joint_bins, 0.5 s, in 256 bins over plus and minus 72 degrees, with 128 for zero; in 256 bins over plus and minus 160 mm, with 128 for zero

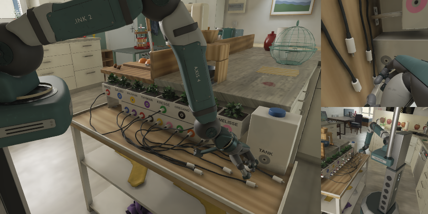R joints 20 66 98 -33 -60, 635 -230 46, 21 -63 -75, 91 41 -9, 13, tips 17 27 106, 17 67 108, 7 43 74. Torso joints 664. Base. Camera 143 -571 504, 40 83 -39, 90 -44 -1

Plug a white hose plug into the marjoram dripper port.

128 133 123 129 134 34 128 128 128 128 128 128 128 128 128 128 128 128 128
